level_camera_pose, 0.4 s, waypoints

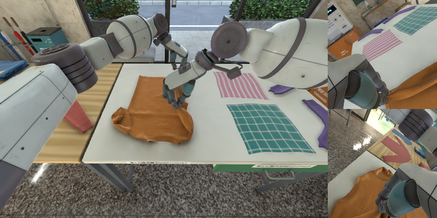R 48 346 337, -1 100 1, -100 -1 0, 0, tips 20 52 154, 30 61 154, 6 64 155. L 83 404 677, 1 100 0, -100 1 1, 0, tips 21 -49 154, 30 -64 155, 6 -61 153. Base. Head 0 48. Camera 1275, 0 74 67, 100 0 0
R512586334499600501400499500000t500500500i500500500m500500500 L521601419501600500400501501000t500500500i500500500m500500500 B500500500 E500500

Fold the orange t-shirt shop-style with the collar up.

R506590334499600501400499500000t506534484i497478490m501488494 L518602419t505465484i498524489m501509495
